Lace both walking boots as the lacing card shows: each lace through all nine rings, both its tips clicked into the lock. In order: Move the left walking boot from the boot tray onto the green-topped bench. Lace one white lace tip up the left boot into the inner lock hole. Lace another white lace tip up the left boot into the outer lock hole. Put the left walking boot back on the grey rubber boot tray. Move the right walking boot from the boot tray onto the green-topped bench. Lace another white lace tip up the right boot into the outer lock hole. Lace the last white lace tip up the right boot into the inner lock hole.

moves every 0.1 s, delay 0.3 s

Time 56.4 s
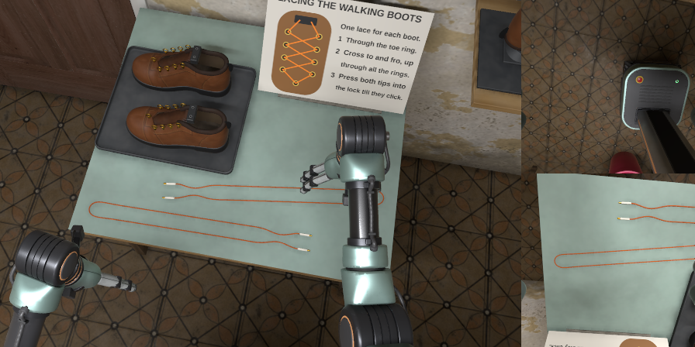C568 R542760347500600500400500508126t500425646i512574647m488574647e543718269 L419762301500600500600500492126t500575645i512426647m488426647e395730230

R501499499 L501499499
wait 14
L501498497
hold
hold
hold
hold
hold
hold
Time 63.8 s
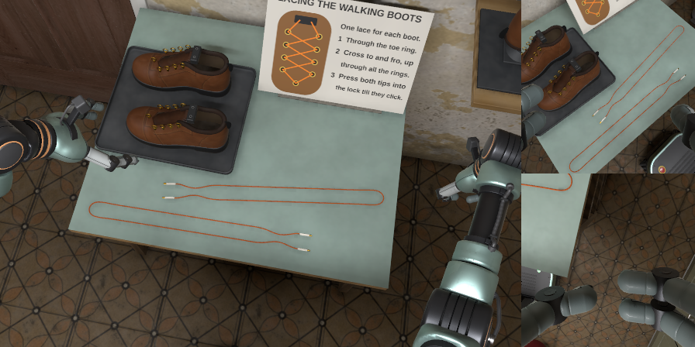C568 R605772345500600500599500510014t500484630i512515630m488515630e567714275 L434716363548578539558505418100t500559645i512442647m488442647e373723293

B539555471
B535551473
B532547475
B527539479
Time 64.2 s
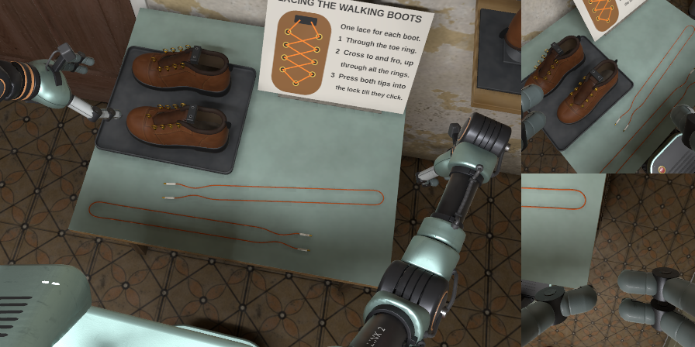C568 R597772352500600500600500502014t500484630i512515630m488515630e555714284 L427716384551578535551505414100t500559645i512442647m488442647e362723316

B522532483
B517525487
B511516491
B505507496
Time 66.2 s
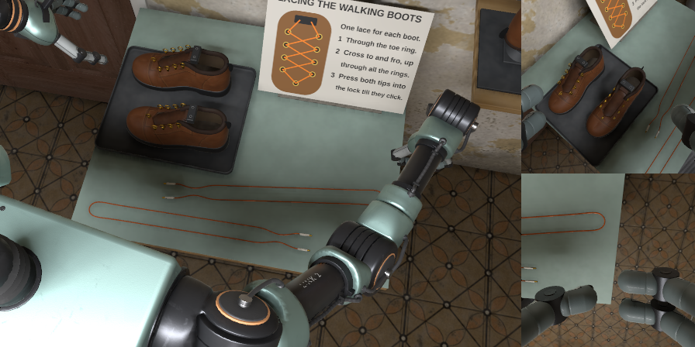C568 R587773363500600500600500492014t500484630i512515630m488515630e539716299 L421718411555578530542505410100t500559645i512442647m488442647e350725349

R500526498e499521503 L499527498e502525497
R499525499e499521502 L499525498e502525498
R499523499e499521502 L500523499e503524500
R499520499e500520502 L500520499e503522501
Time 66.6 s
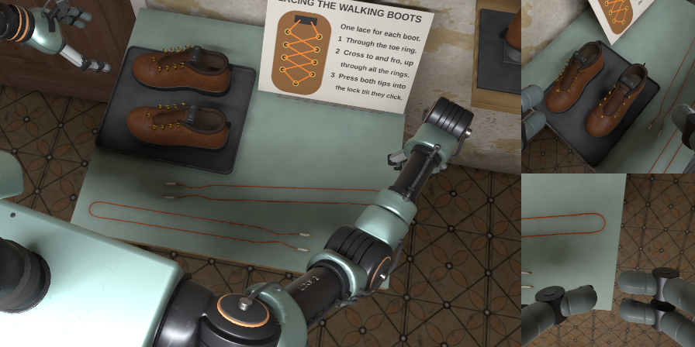C568 R587781363500600500600500492014t500484630i512515630m488515630e539722299 L421725411555578530542505410100t500559645i512442647m488442647e349731349

R500520498e500520502 L499520499e502522501
R500519499e500520502 L499519499e502521501
R500519499e500520502 L499519499e502521502
R499520499e500521502 L499521499e503523501
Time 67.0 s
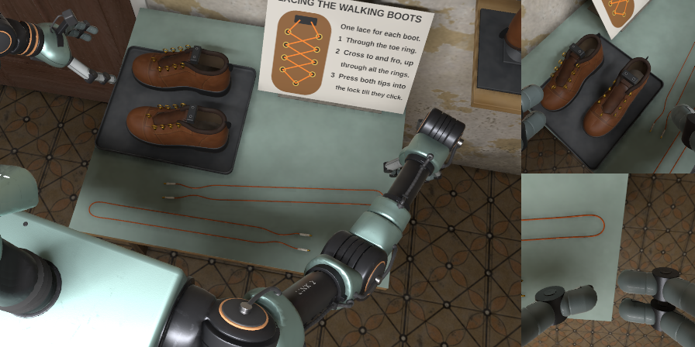C568 R587792363500600500600500492014t500484630i512515630m488515630e538733299 L421737411555578530542505410100t500559645i512442647m488442647e349744348

R499521499e500521502 L499522499e502523501
R499522499e499521502 L500522499e503523500
R499520499e500520502 L500520499e503522501
R499520499e500520502 L499520498e502522501
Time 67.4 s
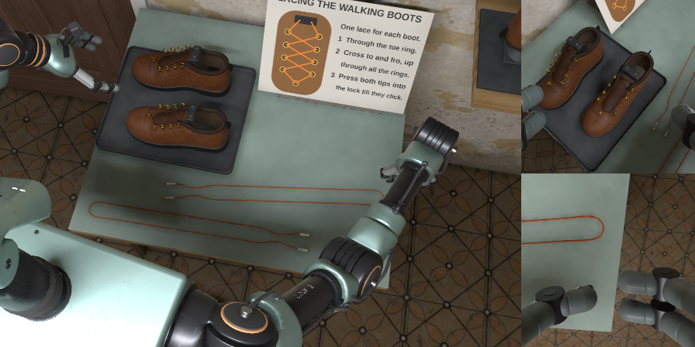C568 R587801363500600500600500492014t500484630i512515630m488515630e538742299 L421746411555578530542505410100t500559645i512442647m488442647e349753348

R500519499e500520502 L499519498e501521501
R500521499e500521502 L499521499e502523500
R499521499e500521502 L499521499e503523501
R499520499e500521501 L499521499e502522501
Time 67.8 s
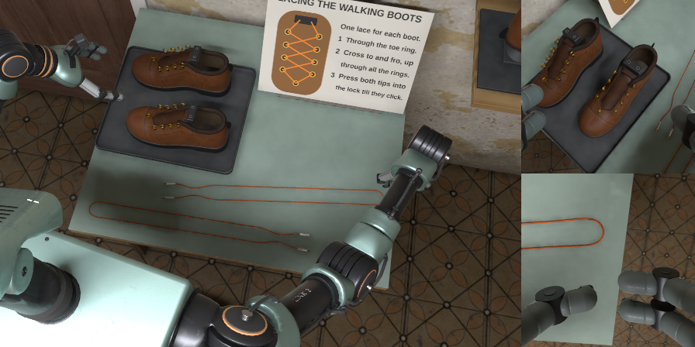C568 R587810363500600500600500492014t500484630i512515630m488515630e538751299 L421755411555578530542505410100t500559645i512442647m488442647e349762348

R499520499e500521502 L499520499e502522501
R500520498e500521502 L499520499e502522501
R500519498e500521501 L500519499e503522502
R500514499e501520501 L500515499e503520505
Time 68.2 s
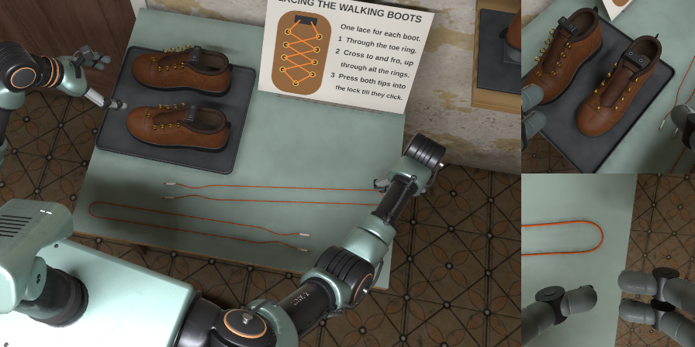C568 R587819363500600500600500492014t500484630i512515630m488515630e538761299 L421764411555578530542505410100t500559645i512442647m488442647e349771348

R499508499e500513502 L499508499e503513504
Re500505502 L499503499e502506502
R499500499
hold
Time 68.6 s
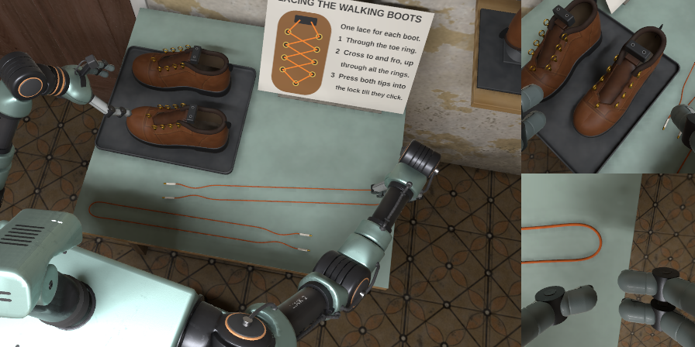C568 R587826363500600500600500492014t500484630i512515630m488515630e539767299 L421771411555578530542505410100t500559645i512442647m488442647e350777349

hold
hold
R499504501
R498510503
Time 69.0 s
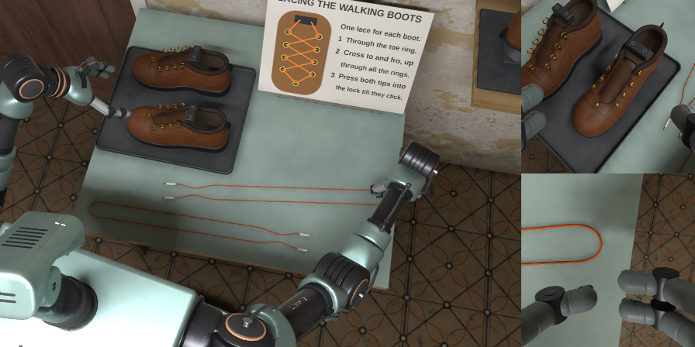C568 R586827363500600500600500492014t500484630i512515630m488515630e539769299 L421771411555578530542505410100t500559645i512442647m488442647e350778349

R497518506500501500500
R496523508500502500500
R496523509
R497517507500501499500
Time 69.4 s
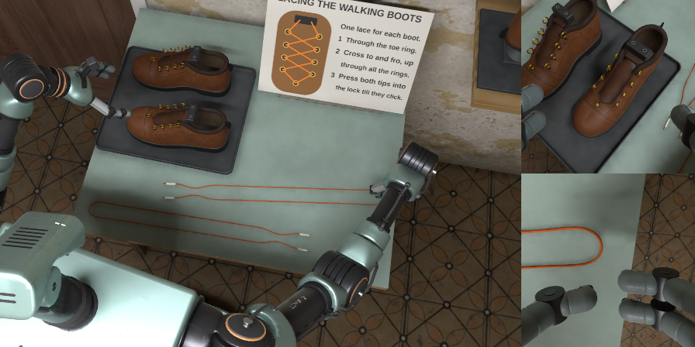C568 R586829363500600500600500492014t500484630i512515630m488515630e538769300 L421771411555578530542505410100t500559645i512442647m488442647e350779349

R498509503
R499503500
hold
hold
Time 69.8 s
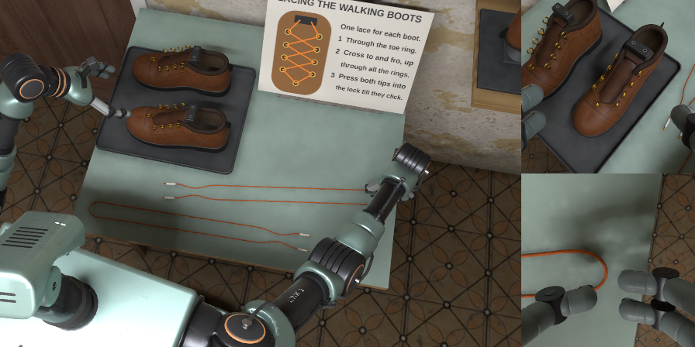C568 R585838367500600500600500490014t500484630i512515630m488515630e536766306 L421772411555578530542505410100t500559645i512442647m488442647e350779349

hold
R499503499
R499507500
R499510500
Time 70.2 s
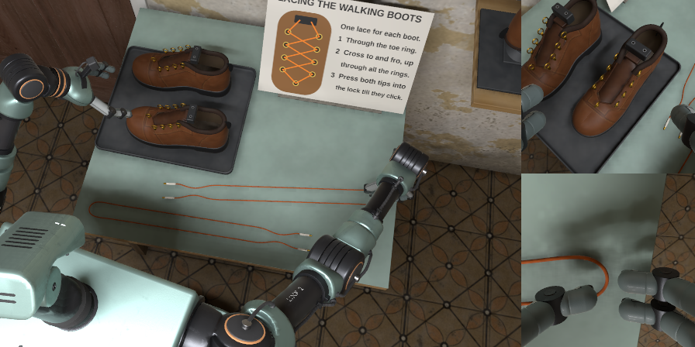C568 R585839367500600500600500490014t500484630i512515630m488515630e536765307 L421772411555578530542505410100t500559645i512442647m488442647e350779349

R500510500
R499508499
R499505499
hold
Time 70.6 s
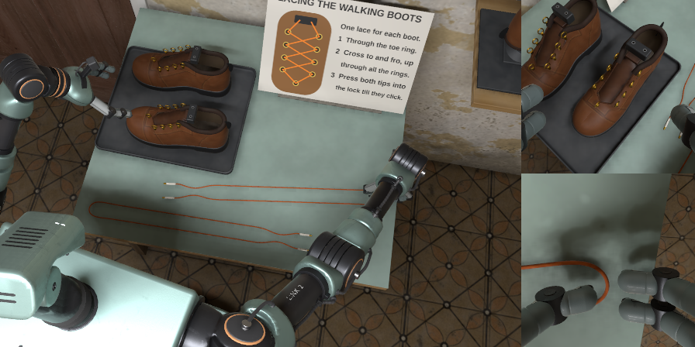C568 R585843368500600500600500490014t500484630i512515630m488515630e536763309 L421772411555578530542505410100t500559645i512442647m488442647e350779349

hold
hold
hold
hold
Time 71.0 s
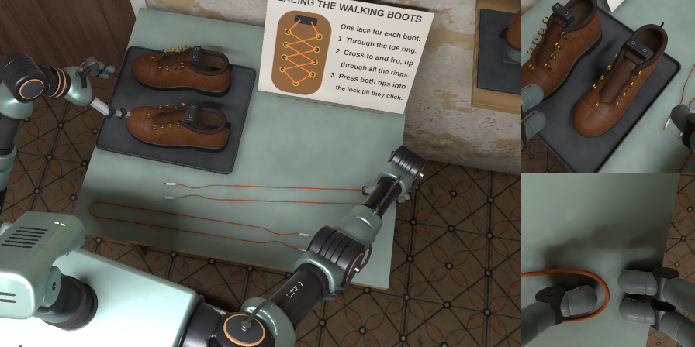C568 R585845368500600500600500490014t500484629i512515630m488515630e536762310 L421772411555578530542505410100t500559645i512442647m488442647e350779349

R499501499
R499502499
R499503499i500500501m500500501
Rt500500501
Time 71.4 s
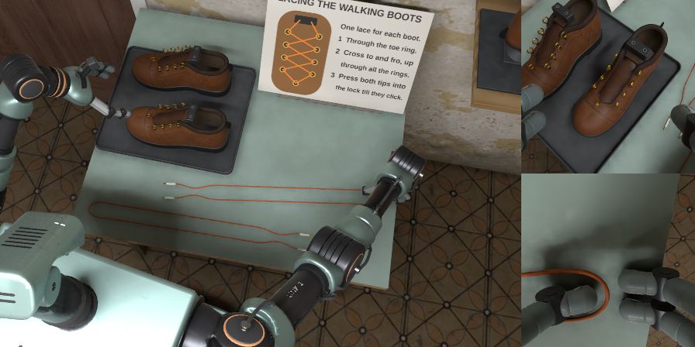C568 R585845368500600500600500490014t500484629i512515630m488515630e536762310 L421772411555578530542505410100t500559645i512442647m488442647e350779349

hold
R499503498i500501501m500501501
hold
hold
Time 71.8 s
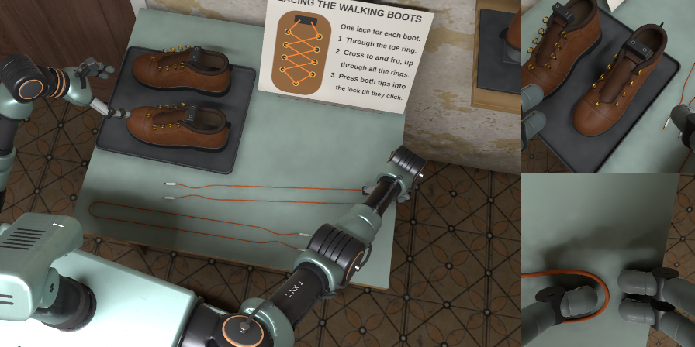C568 R585845368500600500600500490013t500484629i512514630m488514630e536760311 L421772411555578530542505410100t500559645i512442647m488442647e350779349

R499502498
R499501498t500504501i500497501m500497501
Ri500496501m500496501
R499501498t500504500i500495500m500495500
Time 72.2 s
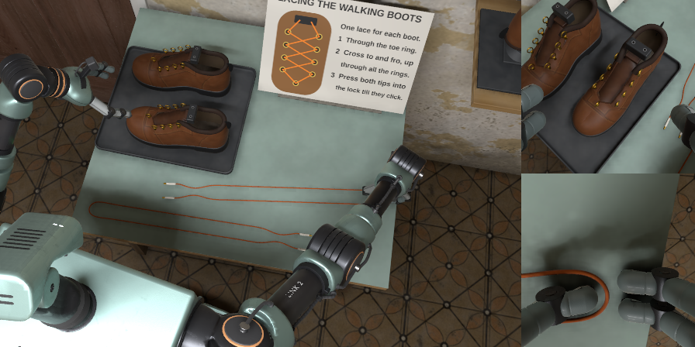C568 R585845368500600500600500490013t500484629i512514630m488514630e536761311 L421772411555578530542505410100t500559645i512442647m488442647e350779349

Rt500504500i500495500m500495500
Ri500495500m500495500
Rt500503500i500495500m500495500
Rt500503500i500496500m500496500
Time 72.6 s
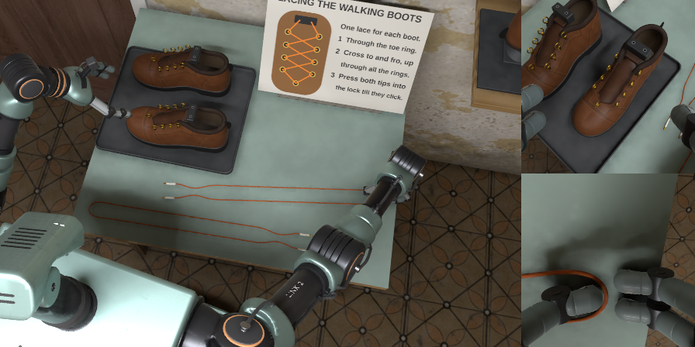C568 R586845368500600500600500490005t500488629i512510630m488511630e536761311 L421772411555578530542505410100t500559645i512442647m488442647e350779349

Rt500503500i500496500m500496500
Rt500503501i500496501m500496501
Rt500504501i500496501m500496501
hold
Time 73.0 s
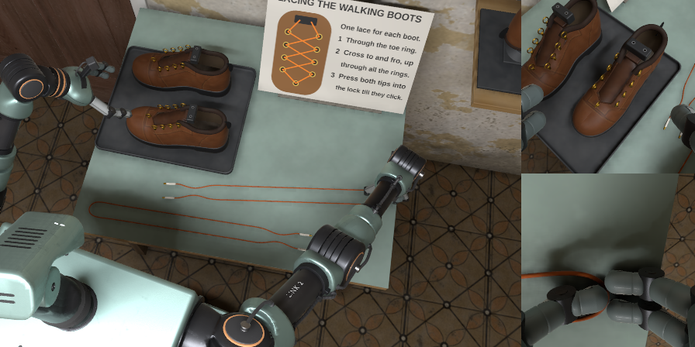C568 R585845368500600500600500490000t500492629i512505630m488505630e536761311 L421772411555578530542505410100t500559645i512442647m488442647e350779349

Rt500505500i500497500m500497500
Rt500501499i500499499m500498499
Rt500503498i500497498m500496498
Rt500505496i500495497m500494497
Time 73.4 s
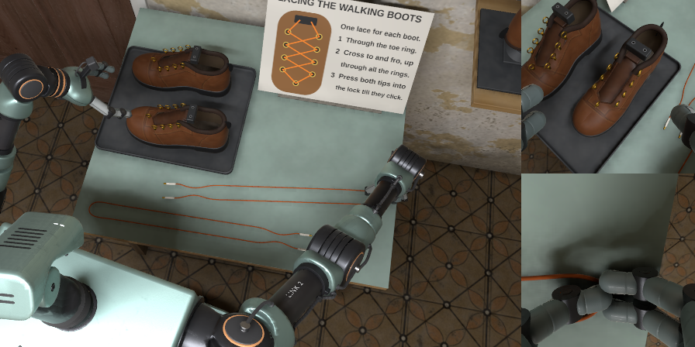C568 R585845368500600500600500490000t500494630i512502631m488503631e536761311 L421771411555578530542505410100t500559645i512442647m488442647e350779349

hold
R499501498
R499496498
R499490498
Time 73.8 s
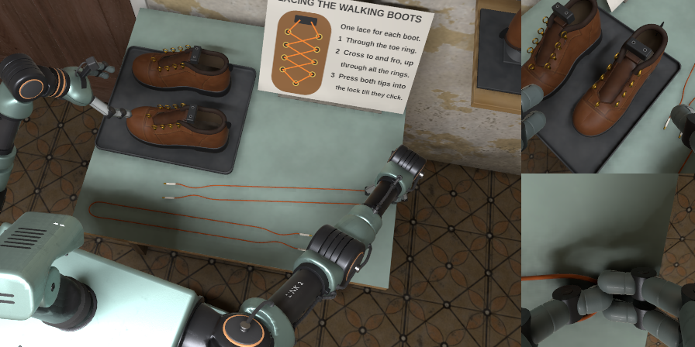C568 R585845368500600500600500490000t500494630i512501631m488503631e536761311 L421772411555578530542505410100t500559645i512442647m488442647e350779349

R499483498
R499481498
R499486498
R499492499
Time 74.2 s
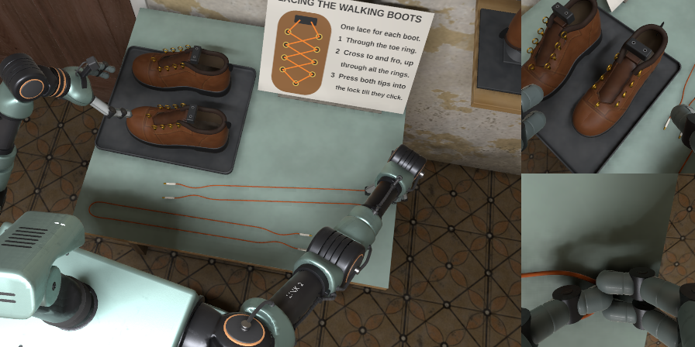C568 R585843368500600500600500490000t500494630i512501631m488503631e536764308 L421772411555578530542505410100t500559645i512442647m488442647e350779349

hold
hold
hold
hold
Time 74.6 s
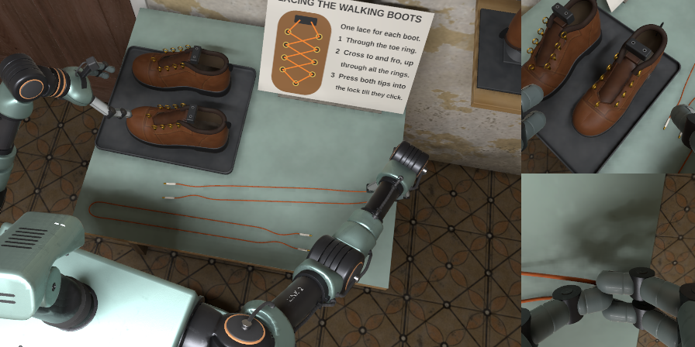C568 R585838368500600500600500490000t500494630i512501631m488503631e536765307 L421771411555578530542505410100t500559645i512442647m488442647e350779349

R498492496
R496484492
R493473485501500500500
R490464479
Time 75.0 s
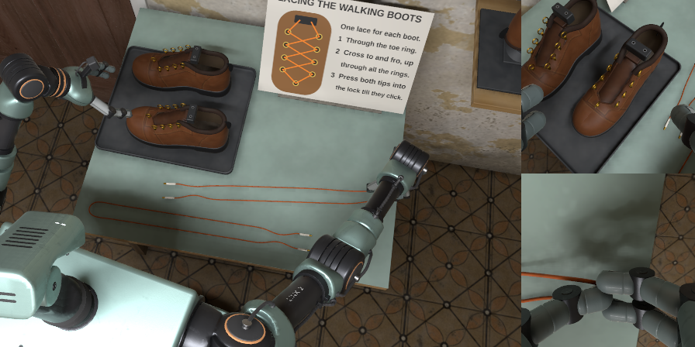C568 R585838368500600500600500490000t500494630i512501631m488503631e536765307 L421772411555578530542505410100t500559645i512442647m488442647e350779349

R488460473502501500500
R487461469503503501500
R489471464502504501500
R492483461500504501500
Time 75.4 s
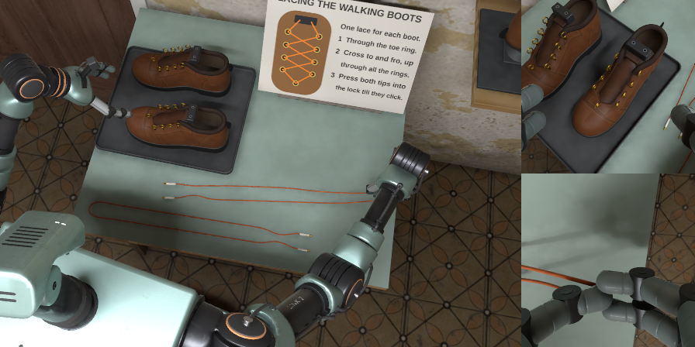C568 R582826362501600501600499490000t500494630i512500631m488503631e537774293 L421772411555578530542505410100t500559645i512442647m488442647e350779349

R497502463498503501500
R502519469497503501500
R508534478497502501500
R512541485
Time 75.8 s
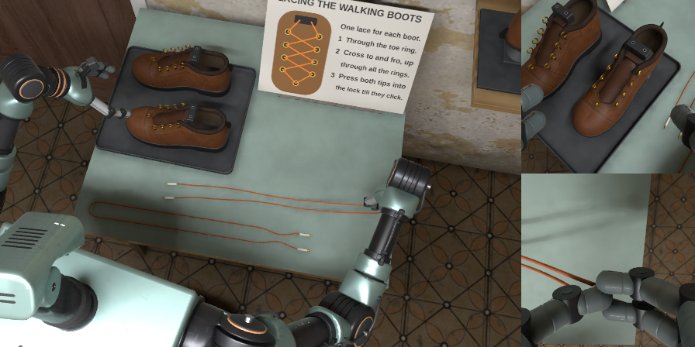C568 R577816347501600503599499485000t500494630i512500631m488502631e542776274 L421772411555578530542505410100t500559645i512442647m488442647e350779349

R512541492
R511537495
R509529498
R506521499
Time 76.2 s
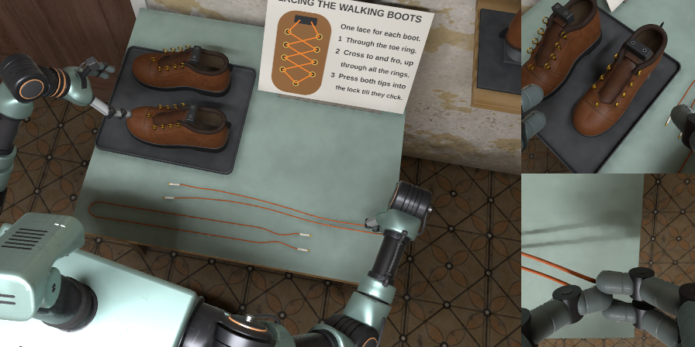C568 R580831339500600500599500483000t500494630i512500631m488502631e541778270 L421772411555578530542505410100t500559645i512442647m488442647e350779349

R503513499
R502506499
hold
R500499500
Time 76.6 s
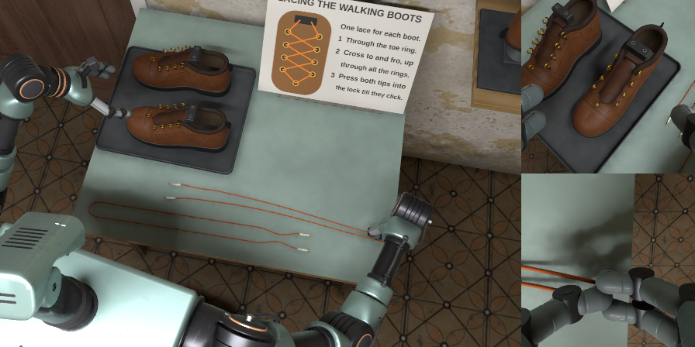C568 R584842338500600500599500483000t500494630i512500631m488502631e539779272 L421772411555578530542505410100t500559645i512442647m488442647e350779349

R499499500
L499499499
hold
hold
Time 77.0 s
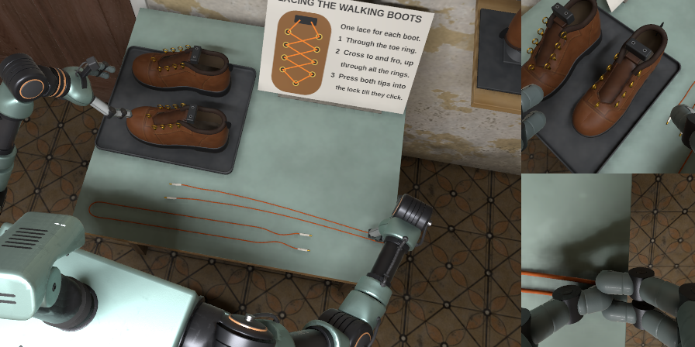C568 R584843338500600500599500483000t500494630i512500631m488502631e539779273 L421772411555578530542505410100t500559645i512442647m488442647e350779349

Rt500503497i500499498m500497497
Rt500495499i500509500m500507499
Rt500485501i500517500m500517500
Rt500482501i500522501m500520501
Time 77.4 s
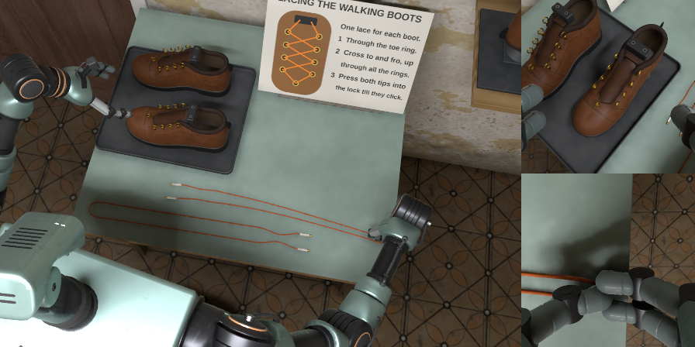C568 R584843338500600500599500483000t500494630i512500631m488502631e539779273 L421772411555578530542505410100t500559645i512442647m488442647e350779349

Rm500515500
Ri500509500
Rt500498499
Rt500499500m500501500
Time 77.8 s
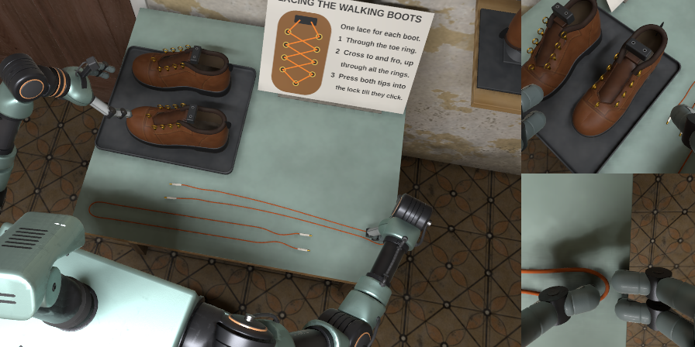C568 R584843338500600500599500483015t500482630i512514630m488515631e539779273 L421772411555578530542505410100t500559645i512442647m488442647e350779349

hold
hold
R499497499
R499494499
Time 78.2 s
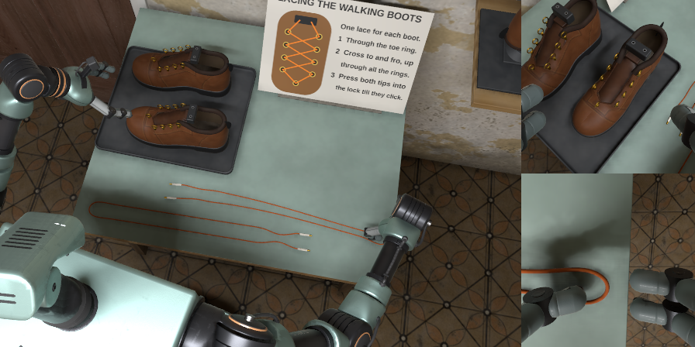C568 R584843338500600500599500483030t500476630i512523631m488523630e539779273 L421772411555578530542505410100t500559645i512442647m488442647e350779349

R500487499
R500479499
R500469499
R499460499501501500500
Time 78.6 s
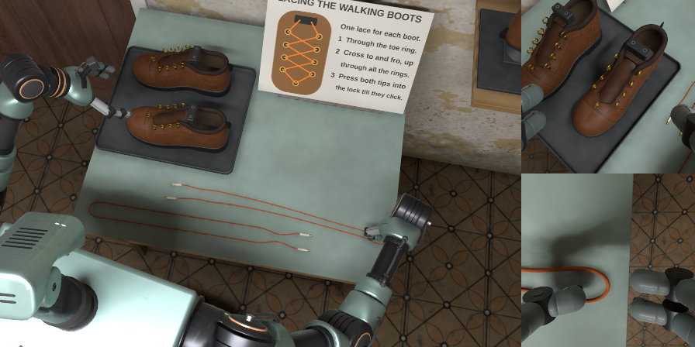C568 R584842338500600500599500483030t500476630i512523631m488523630e540778272 L421772411555578530542505410100t500559645i512442647m488442647e350779349

R500453498502500500500
R499449498502500500500
R499450499
R499456499501500501500
